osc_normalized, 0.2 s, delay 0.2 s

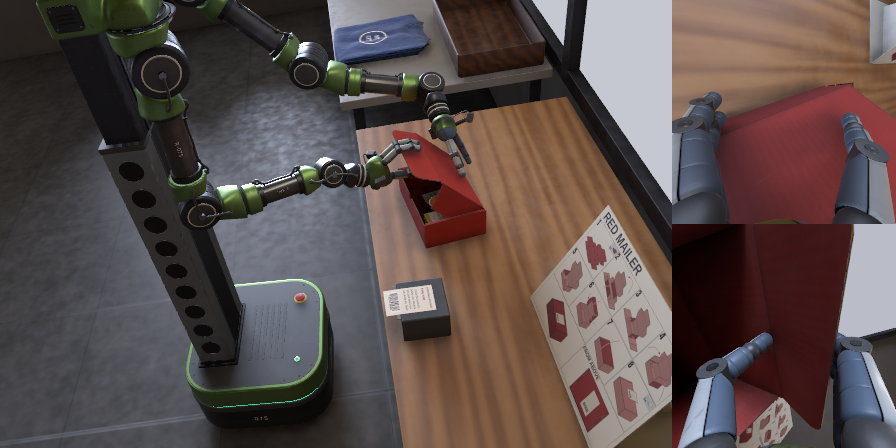R 606 -59 209, 94 18 28, -28 -5 96, 25, tips 0 -21 145, 12 21 146, -12 21 146. L 727 -6 106, 34 -47 -81, -16 -88 45, 126, tips 0 75 145, 12 -74 146, -12 -73 147. Base. Camera 544 -1430 1235, -10 74 -67, 99 0 -15

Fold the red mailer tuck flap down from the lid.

[-0.013, -0.005, 0.009, 0.000, 0.000, 0.000, 0.58, 0.000, 0.000, 0.000, 0.000, -0.017, 0.001, 0.000, -0.012, 0.004, 0.000, 0.000, 0.000, 0.000, 0.000, 0.000, -1.00, 0.000, 0.000, 0.000, 0.000, 0.000, 0.000, 0.000, 0.000, 0.000, 0.000, 0.000, 0.000]
